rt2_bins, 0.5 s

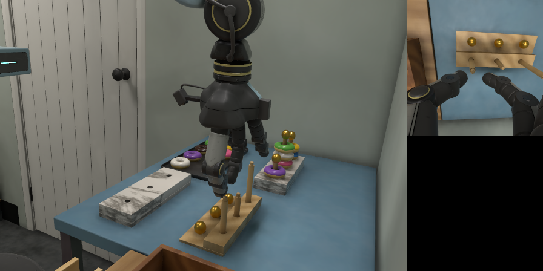R 898 -107 131, 0 9 -100, 17 98 8, 24, tips 0 -25 176, 30 123 158, 0 23 178, -30 123 158. Camera 1001 -639 367, -26 92 -28, 96 28 5

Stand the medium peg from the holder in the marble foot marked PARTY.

0 130 127 125 128 128 128 214 128 128 128 128 128 128 128 128 128 128 128 128
